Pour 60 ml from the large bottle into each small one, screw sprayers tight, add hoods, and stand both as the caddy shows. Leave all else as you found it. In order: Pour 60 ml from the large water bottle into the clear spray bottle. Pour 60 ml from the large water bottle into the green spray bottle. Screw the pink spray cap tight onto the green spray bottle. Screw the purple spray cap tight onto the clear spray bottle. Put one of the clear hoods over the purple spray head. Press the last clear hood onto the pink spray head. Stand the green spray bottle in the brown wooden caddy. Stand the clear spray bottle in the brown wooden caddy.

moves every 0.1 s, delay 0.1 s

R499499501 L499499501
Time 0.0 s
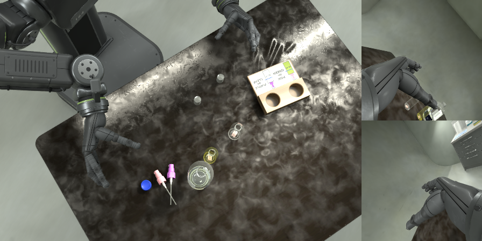C576 R470716283576518438436509424081t513490603i518589604m503590605r489590602l476588586e382685330 L539768374470488405405510529081t513510603i518411604m503411605r489410602l476412586e493815475

R499498501 L499498501
R499494501e501495500 L499494501e500495500
R499488501e501488500 L500488501e501488500
R499481501e501481499 L500481501e501480500
R499475501e501476500 L499475501e501476499
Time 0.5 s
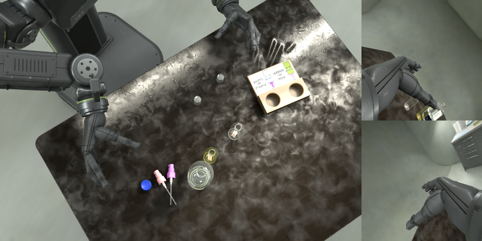C576 R470714283576518438436509424081t513490603i518589604m503590605r489590602l476588586e382682330 L539766374470488405405510529081t513510603i518411604m503411605r489410602l476412586e493812475

R499469501e500474501 L499469500e501474497
R499467501e500472501 L499467500e501474496
R499469501e500472500 L499469500e501473497
R499470501e501472500 L499470501e501473499
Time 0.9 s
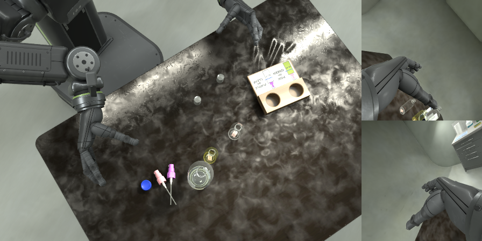C576 R470704283576518438436509424081t513490603i518589604m503590605r489590602l476588586e382673330 L539756374470488405405510529081t513510603i518411604m503411605r489410602l476412586e494803474

R499473501e501473500 L499473501e500473500
R499472501e501473500 L499473501e501473500
R499474501e501474499 L499474501e500473500
R499473501e501473499 L499473501e501473500
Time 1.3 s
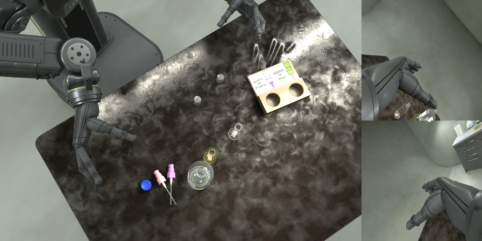C576 R470693283576518438436509424081t513490603i518589604m503590605r489590602l476588586e382664330 L539746374470488405405510529081t513510603i518411604m503411605r489410602l476412586e494794474

R499472501e501473499 L499472501e501473499
R499473501e501473500 L500473501e501473500
R499472501e501473500 L500473501e501473499
R499473501e501473500 L499473501e500473499
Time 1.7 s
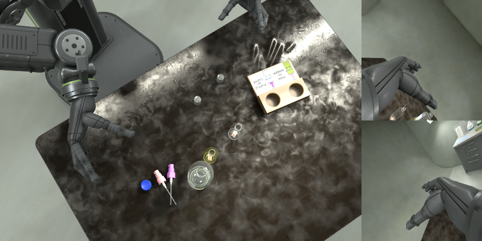C576 R470686283576518438436509424081t513490603i518589604m503590605r489590602l476588586e382655330 L539738374470488405405510529081t513510603i518411604m503411605r489410602l476412586e494785474

R500473501e501473499 L499472501e500473499
R499473501e502473499 L499473500e500473500
R499473501e501473499 L499473500e501472500
R499472501e501473500 L499472501e501472500
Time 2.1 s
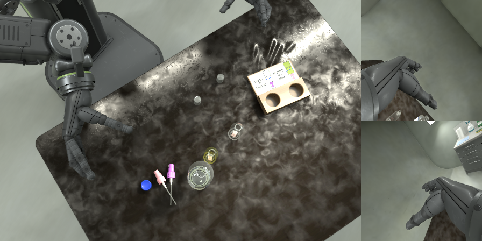C576 R470677283576518438436509424081t513490603i518589604m503590605r489590602l476588586e382646330 L539729374470488405405510529081t513510603i518411604m503411605r489410602l476412586e494776474

R499473501e501473500 L499472501e500473500
R499473501e501473500 L499473501e500473500
R499475501e502474499 L499475501e500473501
R499479501e503475498 L499480501e499473504
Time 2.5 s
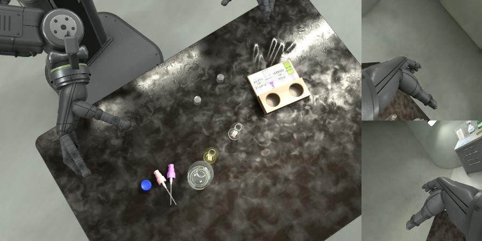C576 R470667283576518438436509424081t513490603i518589604m503590605r489590602l476588586e382637330 L539719374470488405405510529081t513510603i518411604m503411605r489410602l476412586e494767474

R499486501e503482498 L499486501e499480503
hold
hold
hold
